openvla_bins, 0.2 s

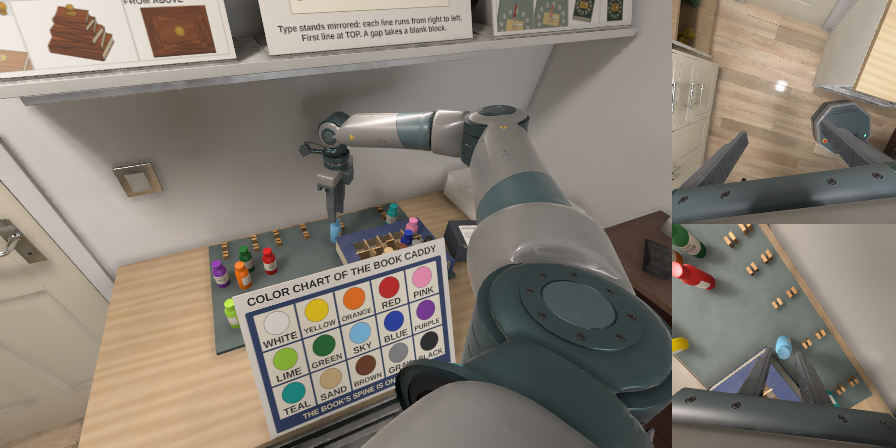R -1 -32 891, 0 74 67, 42 -61 67, 40. L -656 403 94, 0 74 67, 71 -47 53, 128. Base. Head -45 42. Camera 696, 0 -74 -67

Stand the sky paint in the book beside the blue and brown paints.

128 137 136 128 128 128 79 128 128 128 128 128 128 255 128 128 128 128 128
